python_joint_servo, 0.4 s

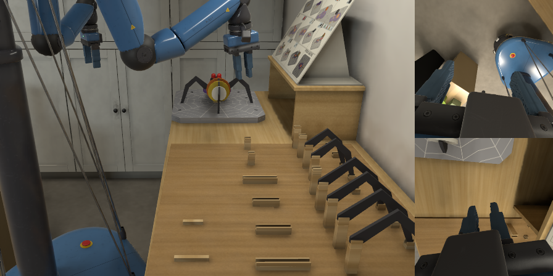R joints 7 12 108 0 -113 -80, 514 -267 186, 14 -1 -99, 95 -28 14, 22. L joints 47 -10 123 0 -112 -47, 270 420 126, 0 1 -100, 0 -100 -1, 94. Torso joints 760. Base. Camera -236 -1205 470, 51 77 -38, 84 -55 1
right.servo_j([0.121, 0.215, 1.890, 0.008, -1.964, -1.402])
right.gripper.move(0.022)
left.servo_j([0.820, -0.183, 2.151, -0.002, -1.962, -0.822])
left.gripper.move(0.094)
torso.move(0.760)
base.move(0.000, 0.000, 0.000)

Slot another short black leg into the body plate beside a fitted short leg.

right.servo_j([0.348, 0.308, 1.733, -0.002, -1.962, -0.905])
left.servo_j([0.819, -0.183, 2.151, -0.003, -1.962, -0.821])
